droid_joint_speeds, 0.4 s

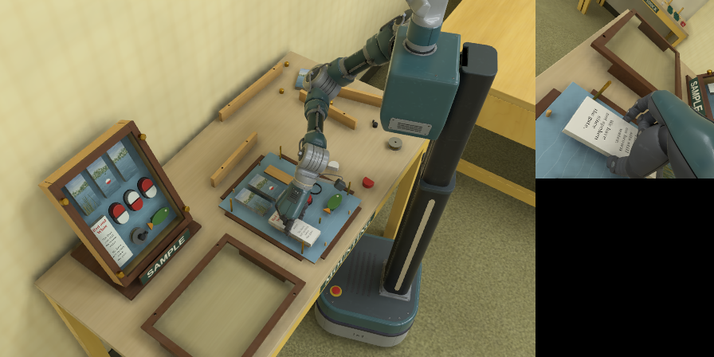R joints 45 4 -95 103 24 -61 35, 287 253 42, 1 0 -100, 35 94 0, 33, tips 15 13 124, 16 77 126, 6 45 62, -10 43 56, -22 42 51. Torso joints 777. Base. Camera 133 1117 1326, 17 -61 -77, -97 -26 0

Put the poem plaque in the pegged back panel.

[-0.05, 0.00, -0.02, -0.08, -0.05, 0.07, -0.01, 0.81, 0.004, -0.001, 0.000, 0.000, 0.000, 0.000, 0.000, 0.000, 0.000, 0.000, 0.000, 0.000, 0.000, 0.000, 0.000, 0.000, 0.000, 0.000, 0.000]
